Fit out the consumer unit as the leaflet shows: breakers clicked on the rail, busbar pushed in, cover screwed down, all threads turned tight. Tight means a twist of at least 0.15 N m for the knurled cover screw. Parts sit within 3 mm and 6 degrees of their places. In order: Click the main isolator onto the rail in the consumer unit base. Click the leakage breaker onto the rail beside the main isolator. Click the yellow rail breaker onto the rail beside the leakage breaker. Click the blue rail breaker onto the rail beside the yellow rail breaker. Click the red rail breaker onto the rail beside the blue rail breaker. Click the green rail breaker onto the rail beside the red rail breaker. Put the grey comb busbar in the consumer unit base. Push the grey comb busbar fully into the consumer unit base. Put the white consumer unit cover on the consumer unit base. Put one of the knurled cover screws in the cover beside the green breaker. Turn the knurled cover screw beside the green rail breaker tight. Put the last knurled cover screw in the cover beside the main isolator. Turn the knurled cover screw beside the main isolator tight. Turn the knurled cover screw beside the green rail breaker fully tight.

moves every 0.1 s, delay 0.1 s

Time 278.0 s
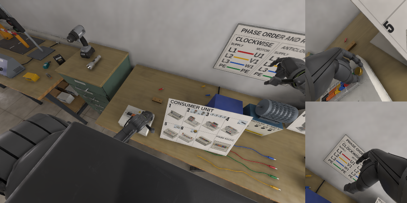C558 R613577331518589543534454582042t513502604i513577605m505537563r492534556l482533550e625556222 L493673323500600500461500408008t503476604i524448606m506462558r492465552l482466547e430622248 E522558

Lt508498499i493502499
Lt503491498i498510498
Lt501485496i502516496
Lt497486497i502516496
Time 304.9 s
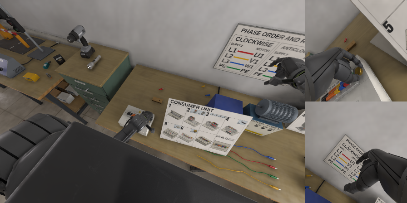C558 R613577331518589543534454582042t513502604i513577605m505537563r492534556l482533550e625556223 L493673323500600500461500408003t502473604i524451606m506462558r492465552l482466547e430622249 E522558

Lt508506500i491494500
Lt512506500i487495500
Lt511502500i490498500
Lt506495499i495505499
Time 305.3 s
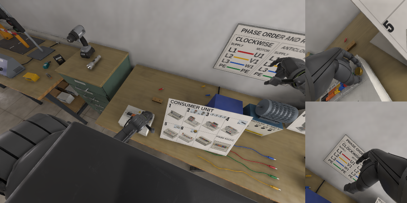C558 R613577331518589543534454582042t513502604i513577605m505537563r492534556l482533550e625556222 L493673323500600500461500408012t509478604i518445606m506462558r492465552l482466547e430622248 E522558

Lt502488497i500513497
Lt501484496i503517496
Lt498487497
Lt497487496i503515495
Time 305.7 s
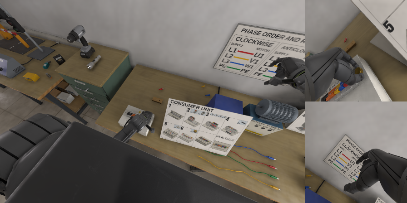C558 R613577331518589543534454582042t513502604i513577605m505537563r492534556l482533550e625556222 L493673323500600500461500408007t515475604i513448606m506462558r492465552l482466547e430622248 E522558

hold
Lt498486496i502515494
Lt498485496i502516494
Lt499484496
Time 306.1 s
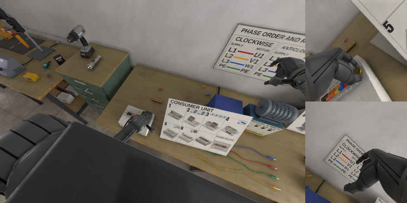C558 R613577331518589543534454582042t513502604i513577605m505537563r492534556l482533550e625556222 L493673323500600501461500408007t512475604i515448606m506462558r492465552l482466547e430622248 E522558

Li501516495
Lt501483496
hold
Lt496498500i504502500
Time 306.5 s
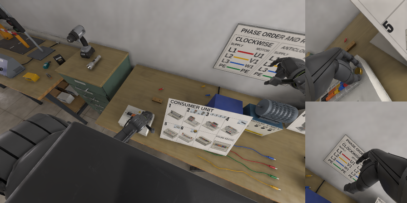C558 R613577331518589543534454582042t513502604i513577605m505537563r492534556l482533550e625556222 L493673323500600500461500408004t507473604i520450606m506462558r492465552l482466547e430622249 E522558

Lt495500500i506500500
Lt495501499i505499499
Lt499503499i500496499
Lt506506500i494494500
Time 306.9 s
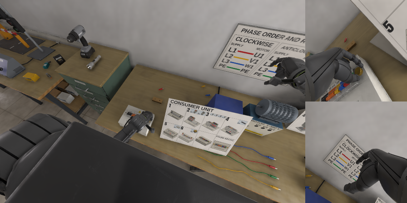C558 R613577331518589543534454582042t513502604i513577605m505537563r492534556l482533550e625556222 L493673323500600500461500408004t502473604i526451606m506462558r492465552l482466547e430622249 E522558

Lt511506500i489494500
Lt513504500i489496500
Lt508498499i493502499
Lt503491498i498510498
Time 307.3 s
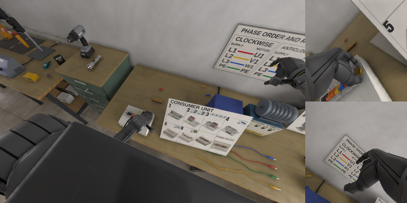C558 R613577331518589543534454582042t513502604i513577605m505537563r492534556l482533550e625556222 L493673323500600500461500408013t513479604i514444606m506462558r492465552l482466547e430622248 E522558

Lt500485497i501516497
Lt497486497i502516496
hold
Li503515495
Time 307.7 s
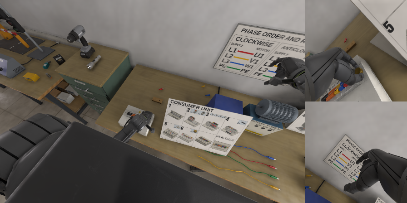C558 R613577331518589543534454582042t513502604i513577605m505537563r492534556l482533550e625556222 L493673323500600501461500408007t514475604i513448606m506462558r492465552l482466547e430622248 E522558

Lt498486496
Lt498485496i504516494
Lt498485496
Lt498484496i503516494
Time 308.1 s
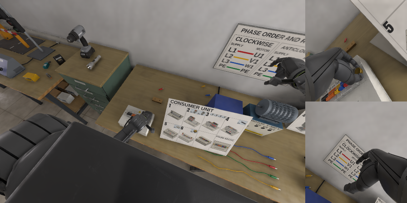C558 R613577331518589543534454582042t513502604i513577605m505537563r492534556l482533550e625556222 L493673323500600501461500408007t512474604i515448606m506462558r492465552l482466547e430622248 E522558

Li501516495
Lt501483496i499516495
Lt497497500i502502500
Lt496500500i503499500
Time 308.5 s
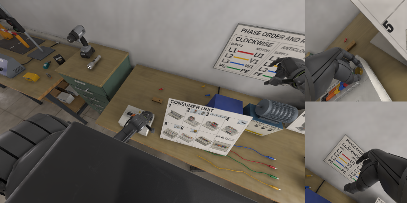C558 R613577331518589543534454582042t513502604i513577605m505537563r492534556l482533550e625556223 L493673323500600500461500408003t505472604i522452606m506462558r492465552l482466547e430622249 E522558

Lt495501500i504498500
Lt498502500i502497500
Lt504505500i497495500
Lt509506500i490494500
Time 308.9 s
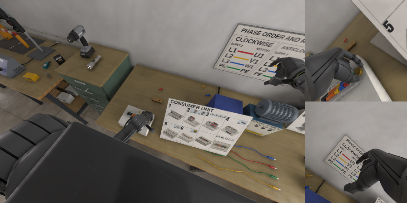C558 R613577331518589543534454582042t513502604i513577605m505537563r492534556l482533550e625556222 L493673323500600500461500408005t502474604i526450606m506462558r492465552l482466547e430622248 E522558

Lt512505500i487495500
L499500499t510501499i491499499
Lt505494498i496507498
Lt502487497i501514497
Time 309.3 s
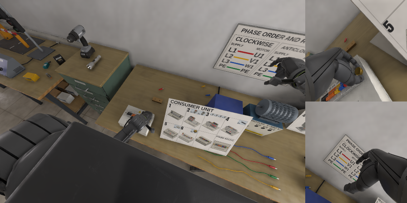C558 R613577331518589543534454582042t513502604i513577605m505537563r492534556l482533550e625556222 L493673323500600500461500408013t513479604i514444606m506462558r492465552l482466547e430622248 E522558

Lt500485496i502516496
Lt497487497i502516496
Li503515495
Lt497487497i503516495
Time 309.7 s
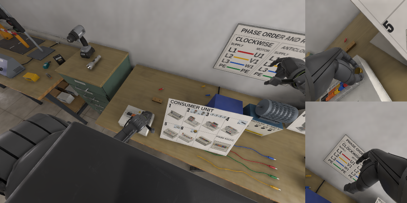C558 R613577331518589543534454582042t513502604i513577605m505537563r492534556l482533550e625556222 L493673323500600501461500408007t514475604i513448606m506462558r492465552l482466547e430622248 E522558

Lt498486496i504516494
Lt498485496
Lt498484496i503516494
Li501516495
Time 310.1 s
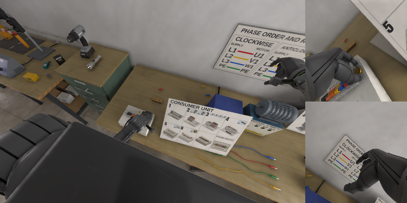C558 R613577331518589543534454582042t513502604i513577605m505537563r492534556l482533550e625556222 L493673323500600500461500408006t510474604i518449606m506462558r492465552l482466547e430622248 E522558

Lt501483496i500516495
Li498516495
Lt496499500i503501500
Lt495501500i505498500
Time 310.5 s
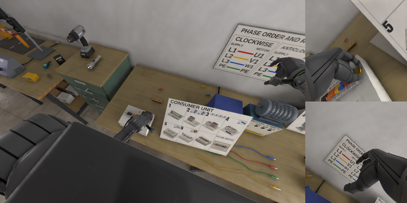C558 R613577331518589543534454582042t513502604i513577605m505537563r492534556l482533550e625556223 L493673323500600500461500408002t504472604i523452606m506462558r492465552l482466547e430622249 E522558

Lt496502500
Lt501504500i499495500
Lt507506500i492494500
Lt512506500i488494500
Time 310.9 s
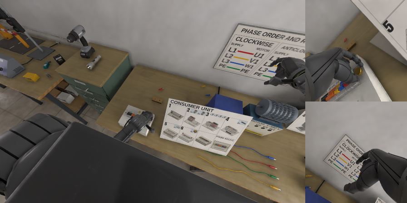C558 R613577331518589543534454582042t513502604i513577605m505537563r492534556l482533550e625556222 L493673323500600500461500408006t502475604i525448606m506462558r492465552l482466547e430622248 E522558

Lt512503499i490498499
Lt507497499i494504499
Lt503490498i499511498
Lt501485497i502516497
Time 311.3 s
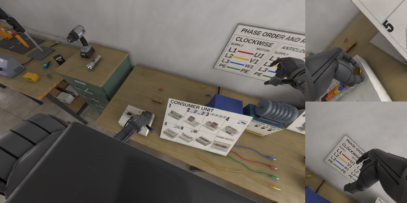C558 R613577331518589543534454582042t513502604i513577605m505537563r492534556l482533550e625556222 L493673323500600500461500408010t515477604i513446606m506462558r492465552l482466547e430622248 E522558

Lt497487497i502516496
Li502515495
Lt497487496i503515494
Li504516494
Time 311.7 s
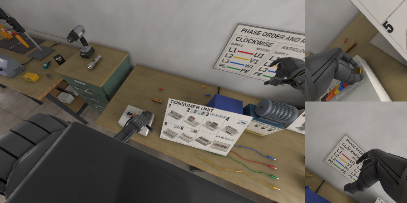C558 R613577331518589543534454582042t513502604i513577605m505537563r492534556l482533550e625556222 L493673323500600501461500408007t514474604i513448606m506462558r492465552l482466547e430622248 E522558

Lt497485496
hold
Lt500484496i501516494
Li500516495
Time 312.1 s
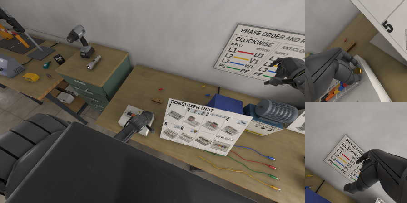C558 R613577331518589543534454582042t513502604i513577605m505537563r492534556l482533550e625556222 L493673323500600500461500408005t508473604i519449606m506462558r492465552l482466547e430622248 E522558

Lt502484497i499516495
Lt496498500i502502500
Lt495500500i504499500
Lt495501500i504498500
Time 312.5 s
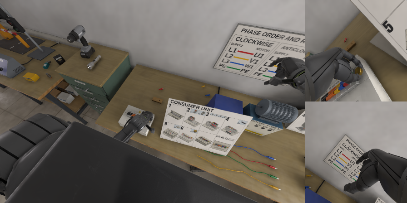C558 R613577331518589543534454582042t513502604i513577605m505537563r492534556l482533550e625556223 L493673323500600500461500408003t504473604i523452606m506462558r492465552l482466547e430622249 E522558

Lt499503500i501496500
L499500500t505505500i495494500
Lt510506500i489494500
Lt513505500i488496500
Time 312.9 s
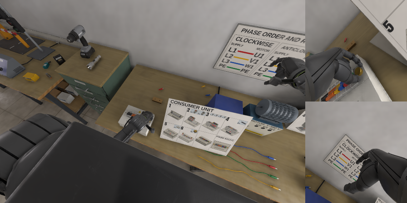C558 R613577331518589543534454582042t513502604i513577605m505537563r492534556l482533550e625556222 L493673323500600500461500408010t506477604i521446606m506462558r492465552l482466547e430622248 E522558

Lt509500499i492501499
Lt504492498i497508498
Lt501486496i501515496
Lt500485496i502516496
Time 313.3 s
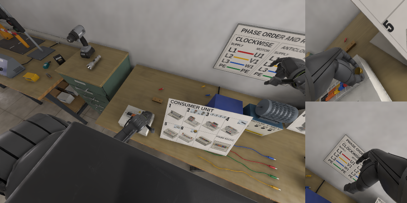C558 R613577331518589543534454582042t513502604i513577605m505537563r492534556l482533550e625556222 L493673323500600500461500408008t515476604i513447605m506462558r492465552l482466547e430622248 E522558

Lt497487497
Li503515495
Lt497486496
Li504516495
Lt498485496
